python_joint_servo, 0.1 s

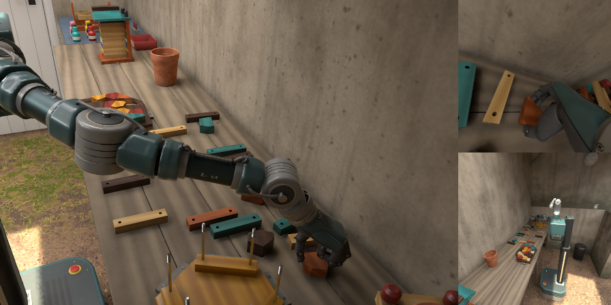R joints 77 66 -87 36 93 -44 2, 573 -694 36, 0 0 -100, 85 -53 0, 48, tips 15 12 124, 24 78 126, 6 73 125, -10 40 60, -21 40 54. Torso joints 670. Base. Camera 119 -1074 625, 43 73 -52, 88 -48 5
arm.servo_j([1.346, 1.150, -1.520, 0.620, 1.623, -0.761, 0.032])
arm.gripper.move(0.048)
arm.move_thumb(0.015, 0.012, 0.124)
arm.move_index(0.024, 0.078, 0.126)
arm.move_middle(0.006, 0.073, 0.125)
arm.move_ring(-0.010, 0.040, 0.060)
arm.move_little(-0.021, 0.040, 0.054)
torso.move(0.670)
base.move(0.000, 0.000, 0.000)

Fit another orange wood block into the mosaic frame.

arm.servo_j([1.474, 1.198, -1.655, 0.718, 1.613, -0.786, 0.105])
arm.gripper.move(0.034)
arm.move_thumb(0.016, 0.022, 0.123)
arm.move_index(0.023, 0.072, 0.125)
arm.move_middle(0.006, 0.068, 0.124)
arm.move_ring(-0.010, 0.041, 0.058)
arm.move_little(-0.021, 0.040, 0.053)
torso.move(0.668)
